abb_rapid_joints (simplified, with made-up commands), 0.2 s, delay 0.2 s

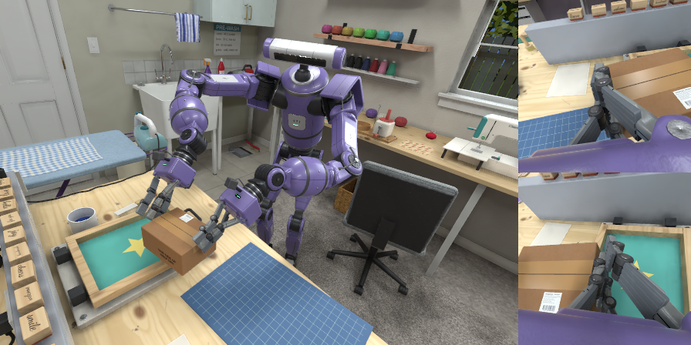R joints 116 59 -97 77 -135 41 103, 889 -175 139, 82 -1 -58, -27 -89 -36, 0. L joints 88 35 -37 66 -144 40 27, 913 9 141, 82 -35 -44, -36 -93 7, 0. Torso joints 403. Camera 1321 287 627, -82 -30 -50, -39 92 9
T_ROB_R: MoveAbsJ [115.9,58.8,-96.7,77.4,-135.4,40.9,103.3], v10, fine, tool0;
T_ROB_R: g_MoveTo 0.0;
T_ROB_L: MoveAbsJ [87.5,34.9,-37.5,66.1,-143.8,39.9,26.8], v10, fine, tool0;
T_ROB_L: g_MoveTo 0.0;
Set_torso [402.7];

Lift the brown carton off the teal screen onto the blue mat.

T_ROB_R: MoveAbsJ [116.5,49.0,-94.7,74.1,-136.1,43.2,104.6], v300, fine, tool0;
T_ROB_L: MoveAbsJ [80.7,44.2,-34.2,73.5,-140.9,39.6,26.7], v300, fine, tool0;
